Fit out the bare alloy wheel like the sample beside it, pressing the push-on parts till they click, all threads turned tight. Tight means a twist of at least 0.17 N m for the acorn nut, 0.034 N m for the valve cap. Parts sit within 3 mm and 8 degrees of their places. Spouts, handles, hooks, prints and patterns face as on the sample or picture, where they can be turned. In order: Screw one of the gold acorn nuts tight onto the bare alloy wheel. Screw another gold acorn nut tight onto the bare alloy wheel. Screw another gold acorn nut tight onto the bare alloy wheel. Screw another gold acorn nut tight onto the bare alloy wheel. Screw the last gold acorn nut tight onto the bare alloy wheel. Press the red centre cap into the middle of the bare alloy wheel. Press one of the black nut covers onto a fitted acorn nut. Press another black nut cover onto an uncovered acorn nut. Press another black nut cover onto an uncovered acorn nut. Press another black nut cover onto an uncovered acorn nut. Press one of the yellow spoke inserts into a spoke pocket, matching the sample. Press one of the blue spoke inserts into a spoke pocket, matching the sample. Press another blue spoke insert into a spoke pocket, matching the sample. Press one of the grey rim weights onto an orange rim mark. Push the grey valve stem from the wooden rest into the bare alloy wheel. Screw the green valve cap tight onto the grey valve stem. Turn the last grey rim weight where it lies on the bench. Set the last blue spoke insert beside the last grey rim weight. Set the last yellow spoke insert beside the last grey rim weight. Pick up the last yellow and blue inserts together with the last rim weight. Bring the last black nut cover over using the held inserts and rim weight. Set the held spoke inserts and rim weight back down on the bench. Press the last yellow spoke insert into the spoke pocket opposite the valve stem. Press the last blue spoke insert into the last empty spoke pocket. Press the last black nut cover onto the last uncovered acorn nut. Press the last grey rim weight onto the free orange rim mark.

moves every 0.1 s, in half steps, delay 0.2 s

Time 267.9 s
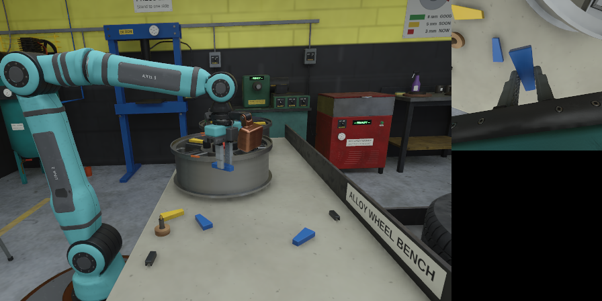C516 R498567440500600499563501578024

R432456618502396501500
R431472622502396501500
R430490624502400501500
R430504624502404501500
R431520622502418501500
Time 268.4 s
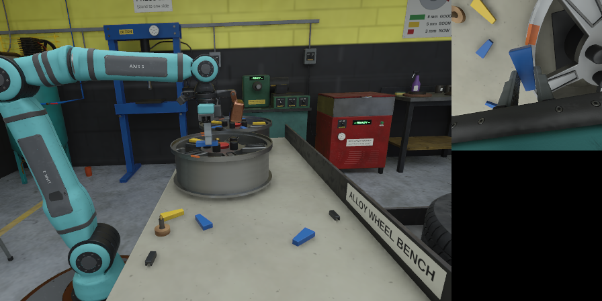C516 R485556464501600499492501600024

R437534614504434502500
R447548594504456502500
R460556572504472502500
R473552545
R485542526
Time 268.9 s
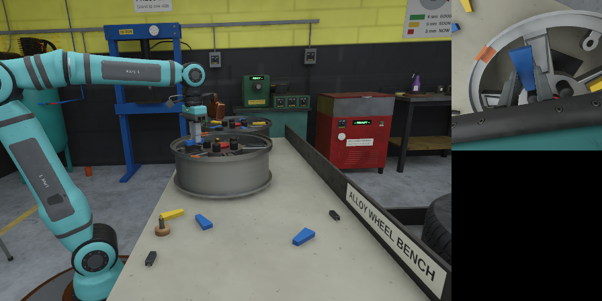C516 R472562488500600500444501583024

R493526510
R496512503500500500500
hold
hold
hold
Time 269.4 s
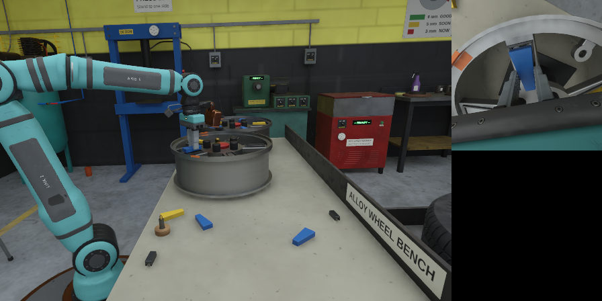C516 R469569492500600500441500581024

hold
R500502500
R500506500
R500510500
R499512497
R499512497
R499510497
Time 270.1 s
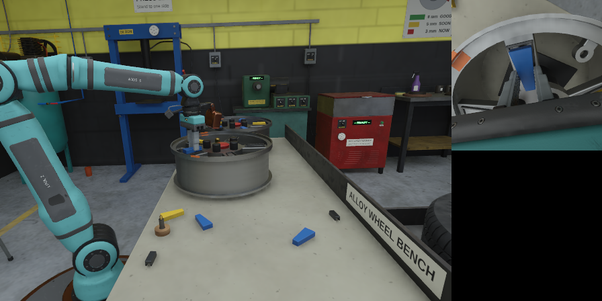C516 R469570493500600500441500581024

hold
R498502499
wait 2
R498508499
R498514499
R498520499
R498526499
R498526499
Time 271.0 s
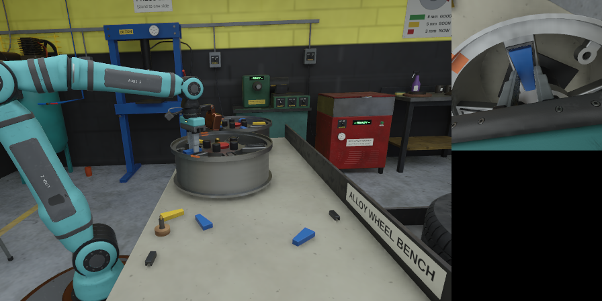C516 R469572492500600500441500581024

hold
hold
R498512499
R498502499
R498496499
R498494499
hold
hold
R498498499
hold
hold
hold
R498498499500500500512
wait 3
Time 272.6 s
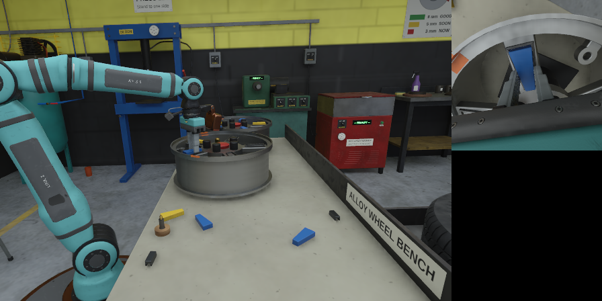C516 R469572492500600500441500581030

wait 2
R500476496
R504456491
R524440469
R545444446
R568458422
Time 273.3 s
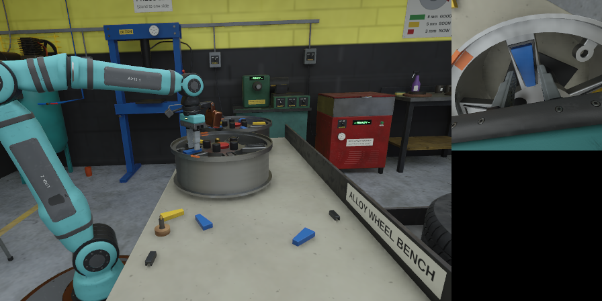C516 R469568492500600500441500581036

R579474408500498500508
R586486398500496500500
R588492394
R588496394498496499500
R590500395498496499500
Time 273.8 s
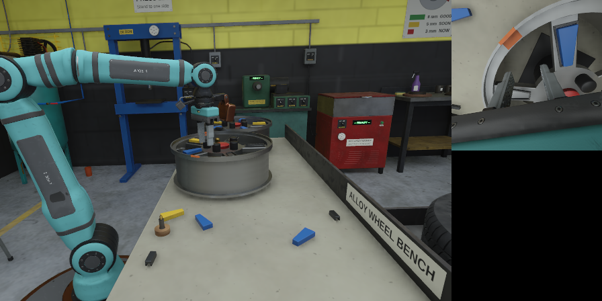C516 R484561475500600501440499580044

R590504395498494499500
R590510395
R587518396498496499500
R585528399498496499500
R582542402498496499500
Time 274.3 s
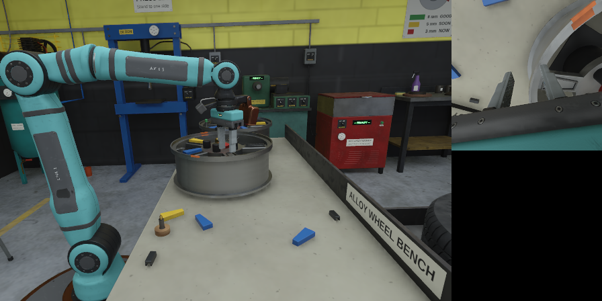C516 R503561454499600501438499578044

R581554404498496499500
R577562407498496499500
R576568410498496499500
R573570411498494499500
R575572412
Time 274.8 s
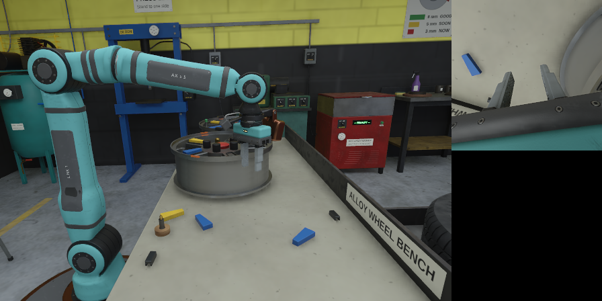C516 R520571434499600501436499577044

R573570411
R572570413498496499500
R571568415
R569564420
R561556427
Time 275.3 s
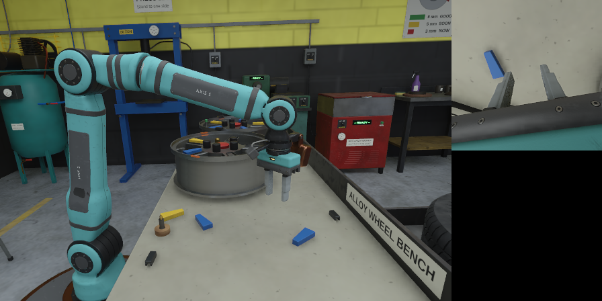C516 R535585417499600500434499575044

R549546442
R536532455
R524522469
hold
R504504491
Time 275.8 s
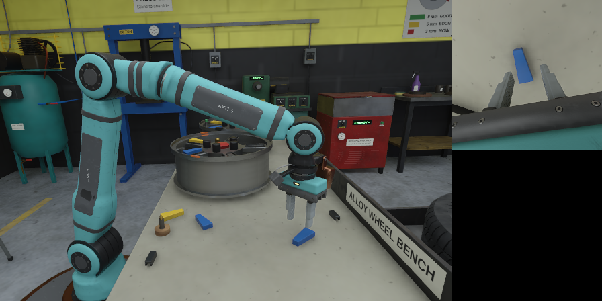C516 R548597402499600500433500574044

R499498497501500498500
hold
hold
hold
hold
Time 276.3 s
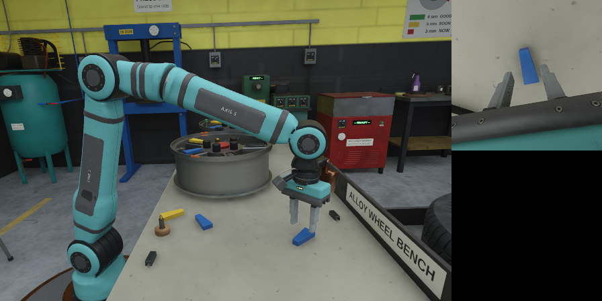C516 R549599401500600500433500574044

R496512500
R496528500
R496540500
R496540500
R497530501
R497518501
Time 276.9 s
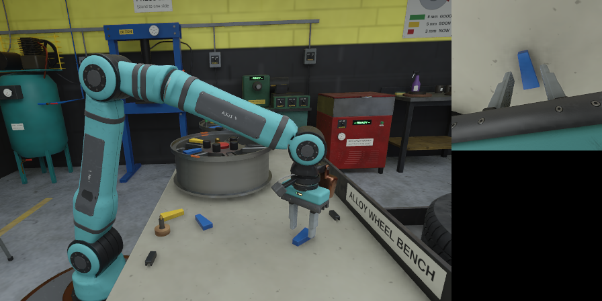C516 R549603401500600500433500574044

R498508499
hold
hold
R498498499500500500460
R497498501500500500460
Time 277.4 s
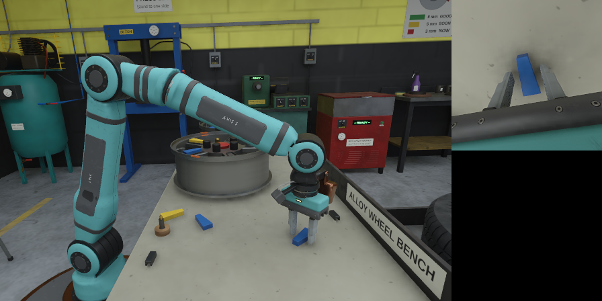C516 R549607401500600500433500574044

R497498501500500500470
hold
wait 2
R493482505
R488464516500502500500
R478438536500506500500
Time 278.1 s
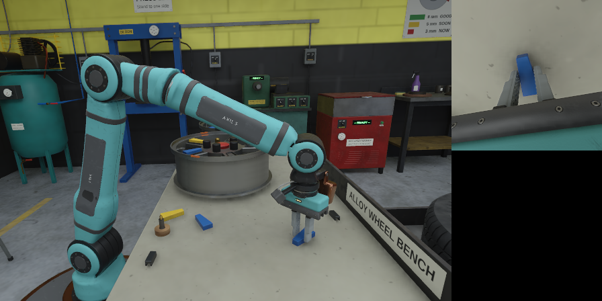C516 R549607401500600500433500574024

R469422554500514500500
R461410570500534500500
R455404578500556500500
R453402582500576500500
R452402583500584500500
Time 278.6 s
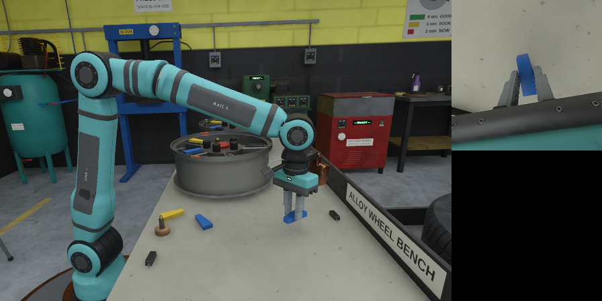C516 R544594411500600500442500581024

R452404583500588500500
R452404583501590498500
R450406587501592498500
R447414590503592499500
R443426597502590501500
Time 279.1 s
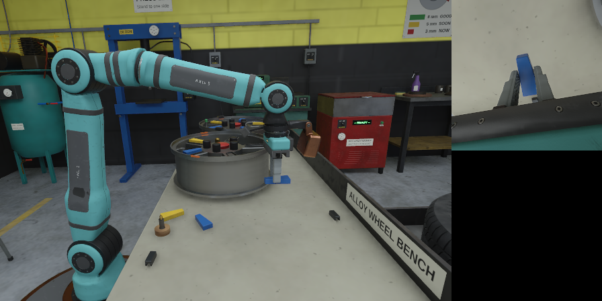C516 R534574428500600499500501600024

R440440604502590501500
R437456609500590500500
R435472613500590500500
R434486615502588501500
R433496617502584501500
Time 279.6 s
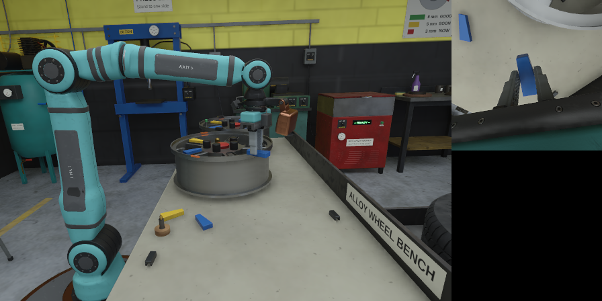C516 R522561449500600499561500579024

R435508613502572501500
R439518606502556501500
R449530589502538501500
R459538569502522501500
R473538545
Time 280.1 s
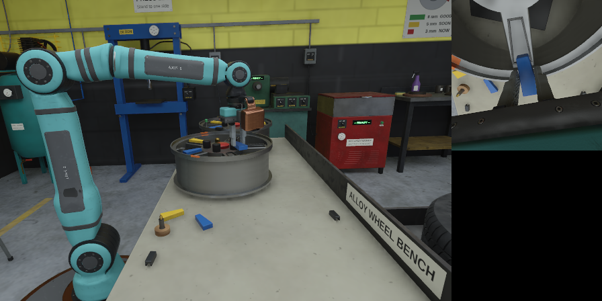C516 R509562473500600499593500537024

R486532524
R493520510
hold
hold
hold
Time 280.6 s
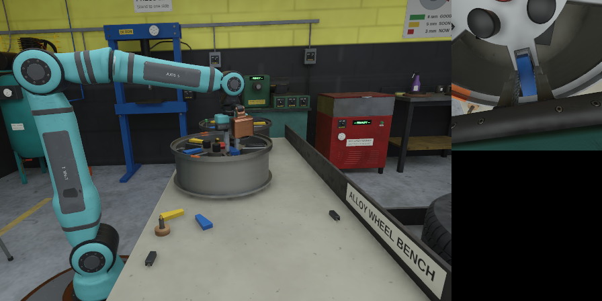C516 R505569481500600500595500531024

hold
R498500499
R498504499
R498508499
R496510498
R496510498
R496510498
hold
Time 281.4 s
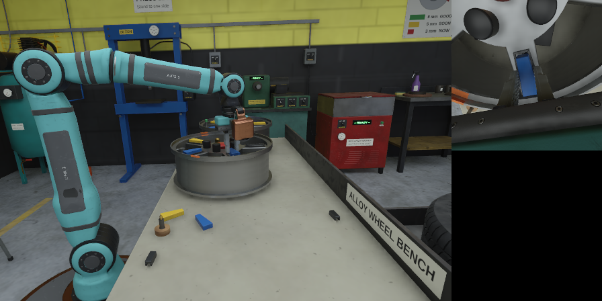C516 R505570481500600500595500531024

R498504499
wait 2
R498508499
R498514499
R498520499
R498524499
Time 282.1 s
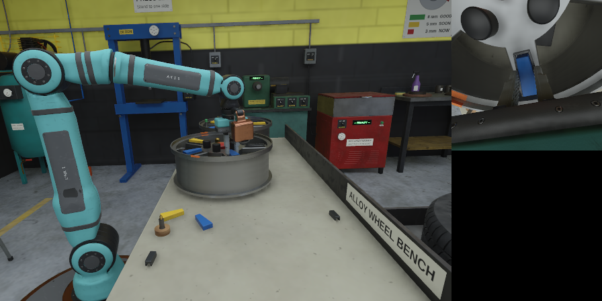C516 R505572481500600500595500531024

R498526499500500500500
hold
hold
hold
R498512499
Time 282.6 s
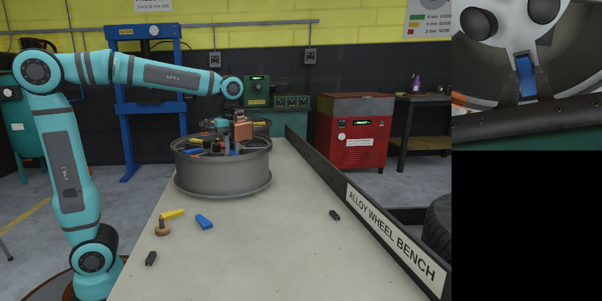C516 R505572481501600499595499531024

R498500499
R498496499
R498494499
hold
R498492499
hold
hold
R498498499500500500500
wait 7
R498498499500500500512
hold
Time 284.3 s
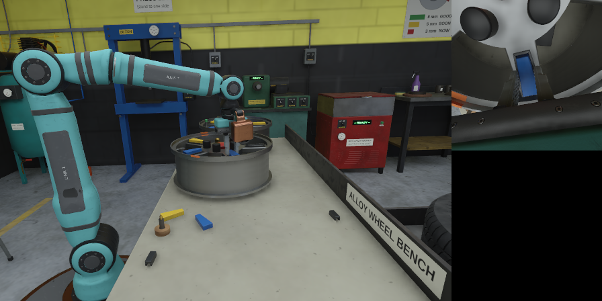C516 R505572481500600500595500531024

hold
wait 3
R499474497
R505450494
R526428479
R553424461500502500500
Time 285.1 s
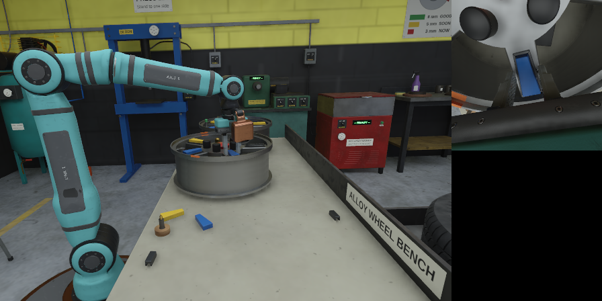C516 R505572481500600500595500531036

R583440441500506500500
R603462428500508500497
R611494421500510500500
R613520420500510500500
R610544423500510500500
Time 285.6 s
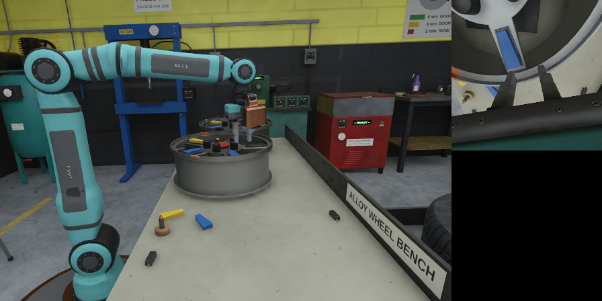C516 R515559474500600500596500529036

R606560425498510499500
R601568427498510499500
R598574428498510499500
R597576430499510497500
R597576430499510497500
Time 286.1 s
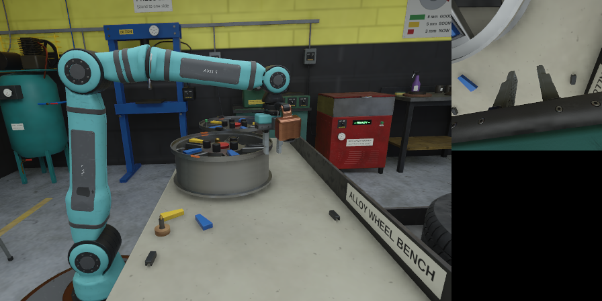C516 R540567457499600500598500521033

R599576431499510497500
R599574431500510500500
R596574432500510500500
R593570434
R581562440499506497500
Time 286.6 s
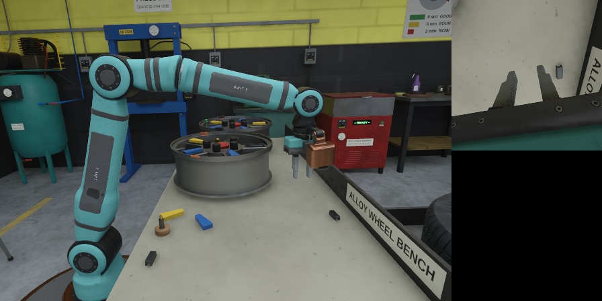C516 R561583442500600500599500514033

R570552450
R552538463
R533526474
R519512485
hold
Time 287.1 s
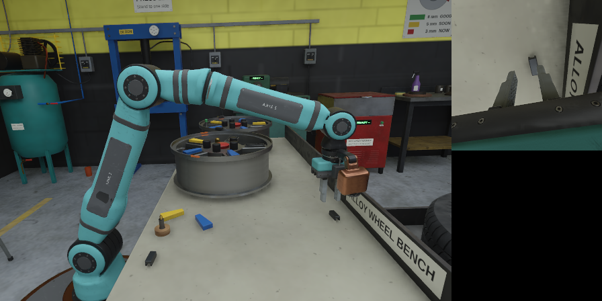C516 R579597430500600500599500510033

R501498498500500500500
hold
hold
R496514500
R496528500
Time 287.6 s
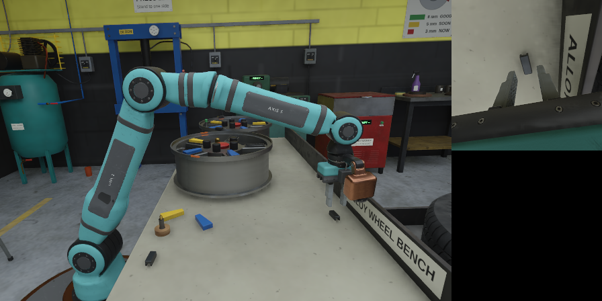C516 R581599428500600500599500510033

R496542500
R497544501
R498536499
R498524499
R496510498
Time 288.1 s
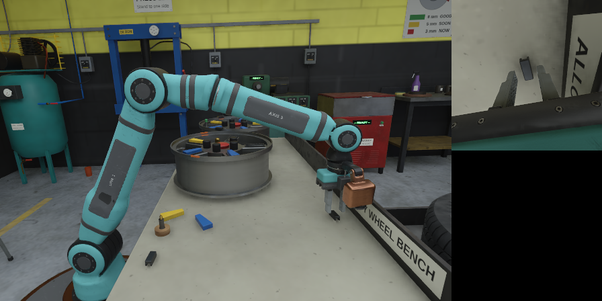C516 R581604428500600500599500510033

R498502499
hold
hold
R497496501500500500467
hold
hold
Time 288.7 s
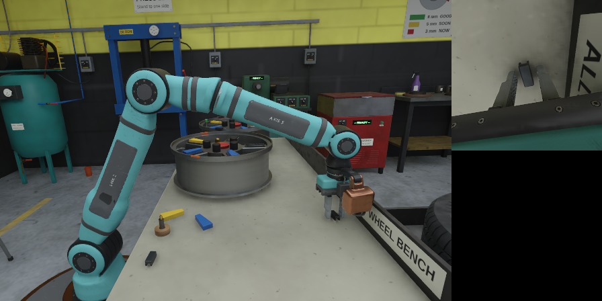C516 R581608428500600500599500510033

hold
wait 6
R487480503500496500500
R474462507500492500500
R446444515500486500500
R420438523500478500500
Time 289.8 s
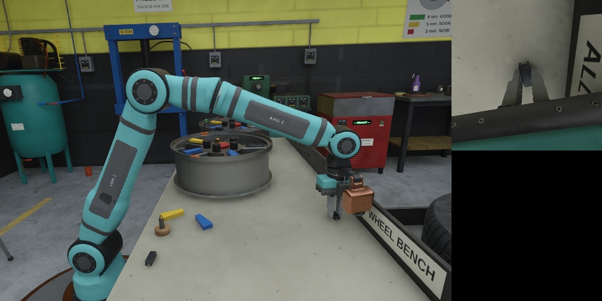C516 R581608429500600500599500511015

R398438530500474500500
R387436534500470500500
R384434536502468501500
R382434535502468501500
R382432535502468501500
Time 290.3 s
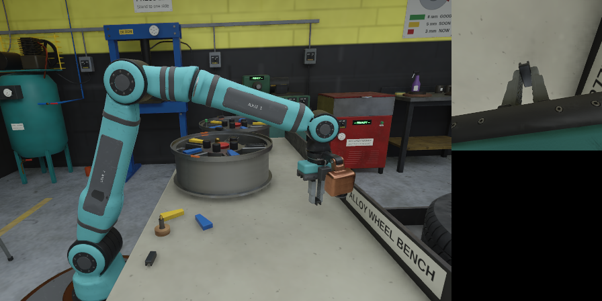C516 R567598433500600500597500523015

R382432535502468501500
R382432535502468501500
R383434534502468501500
R382434535502468501500
R382434535500468500500
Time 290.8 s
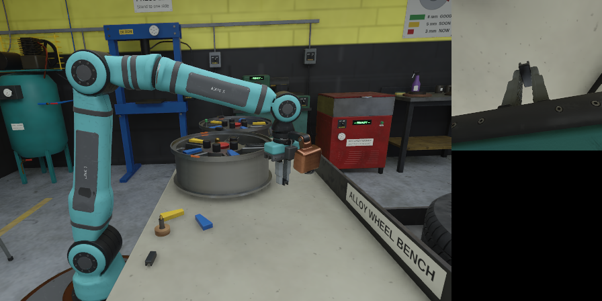C516 R541583441500600501588500547015

R382434535500468500500
R381436533499468502500
R380438534501468503500
R378444535501468503500
R375456541502466501500
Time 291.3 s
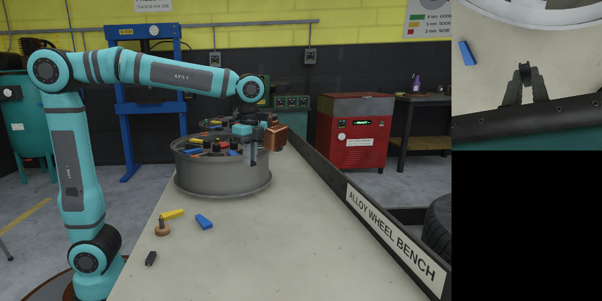C516 R517570449500600501575500567015

R373470544500466500500
R375486550500466500500
R381496551501468498500
R395504546501472498500
R412508539501478498500
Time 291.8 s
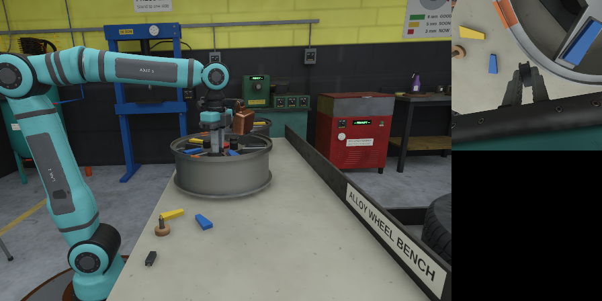C516 R491562457499600500556500583015

R440514526500484500500
R463520515
R483516507
hold
hold
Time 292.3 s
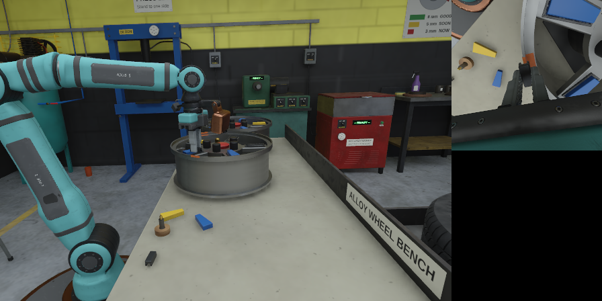C516 R474564465500600500542500591015

hold
hold
hold
R499500497
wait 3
R499498497
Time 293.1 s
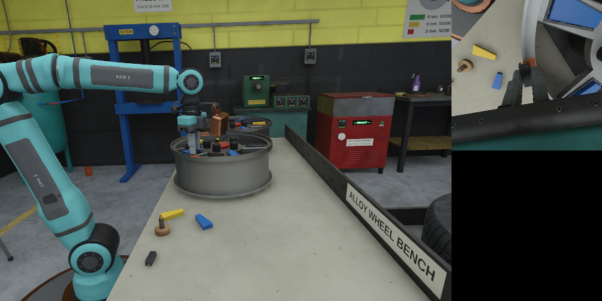C516 R473565465500600500542500591015

R501502498
R501504498
R499508497
R499508497
R499508497
R499508497
R498508499
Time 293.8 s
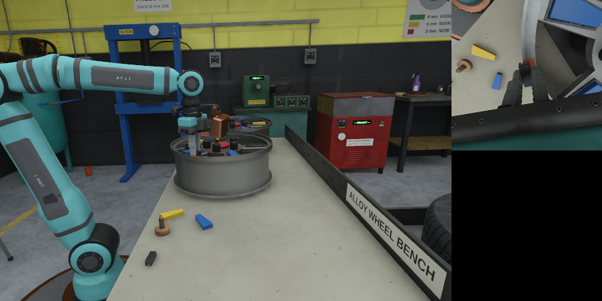C516 R474567465500600500542500591015

R498508499
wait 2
R498508499
R498514499
R498522499
R498526499
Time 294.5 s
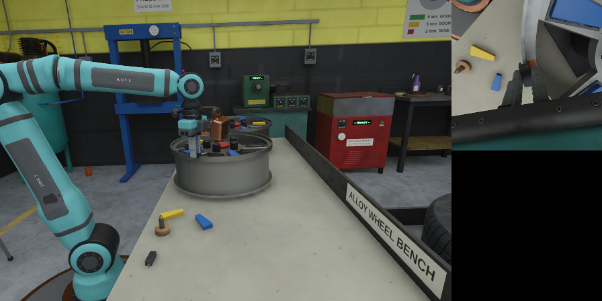C516 R474569465500600500542500591015

R498528499
hold
hold
R498512499
R498502499
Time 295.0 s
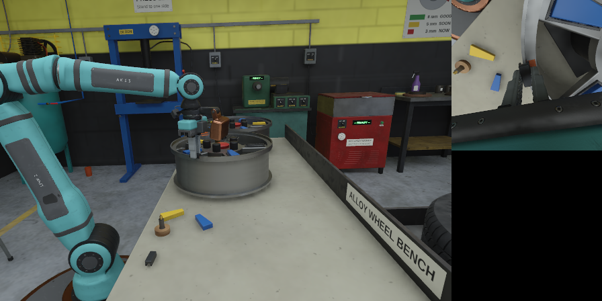C516 R474569465500600500542500591015

R498496499
R498494499
hold
hold
R498498499500500500500
hold
hold
hold
R498498499500500500510
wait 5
R497476496
R495456488500502500500
R484446461503512504500
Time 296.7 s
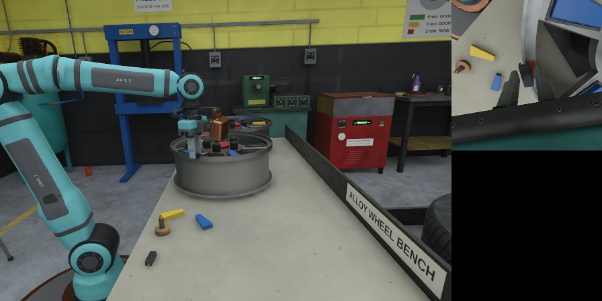C516 R474569465500600500542500591025

R470460429505526509500
R458486408511546514500
R453508401513564518500
R453530405517574520500
R458542410519578520500
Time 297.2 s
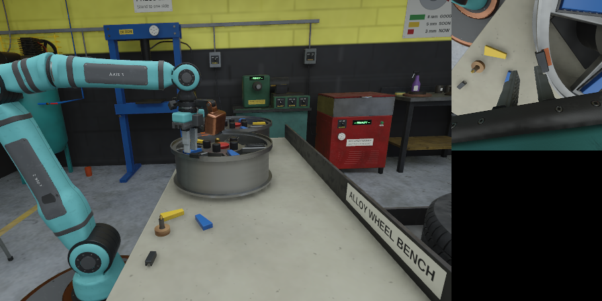C516 R470561456497600503553499585025

R461554416520578519500
R465556418522576515500
R467560421523576512500
R469560422523574507500
R471560423524572505500
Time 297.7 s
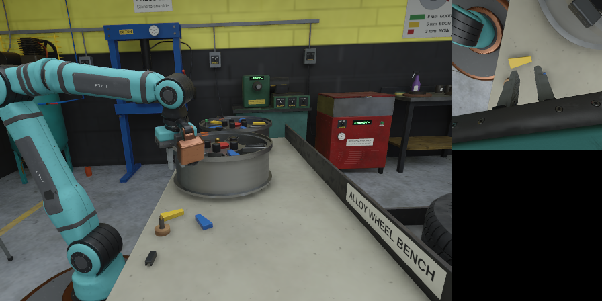C516 R461570438490597522589499545025

R471558423521566503500
R472556426516550504500
R476550432511534501500
R480540446
R484528461
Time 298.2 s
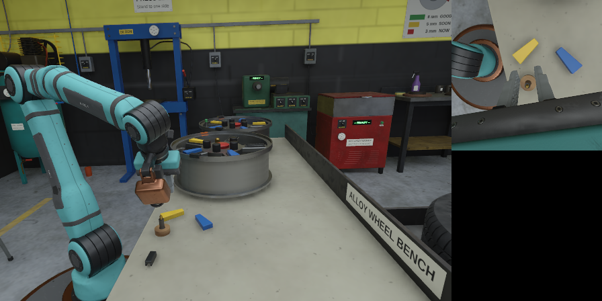C516 R456581424501592539600499500025

R489516477
hold
hold
hold
R500500500497500501507
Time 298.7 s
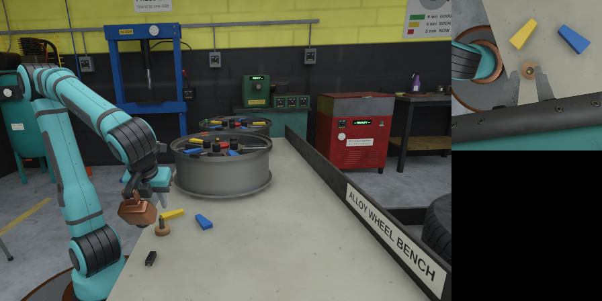C516 R452588415505590542599500489025

R501504498487500503500
R501510498476500504500
R500514500467500504500
R500516500463500502500
R500516500463500502500
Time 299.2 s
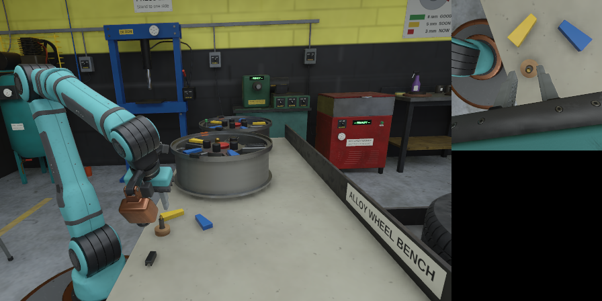C516 R453589415504593537599500489032

R501516498463500502500
R501516498462500504500
R501516498465500503500
R500526500474500503500
R500534500
